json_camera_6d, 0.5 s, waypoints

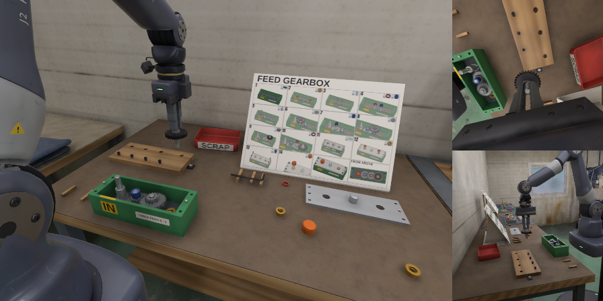R -135 -70 610, -2 87 49, 28 -46 84, 11. Base. Camera 394, 2 -88 -48
{"arm": {"position": [-0.135, -0.070, 0.610], "rotation": [-0.960, -0.155, 0.235, 0.280, -0.461, 0.842], "gripper": 0.011}, "base": [0.000, 0.000, 0.000]}

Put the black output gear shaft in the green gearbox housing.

{"arm": {"position": [-0.123, 0.002, 0.463], "rotation": [-0.960, -0.155, 0.235, 0.281, -0.457, 0.844], "gripper": 0.000}, "base": [0.000, 0.000, 0.000]}
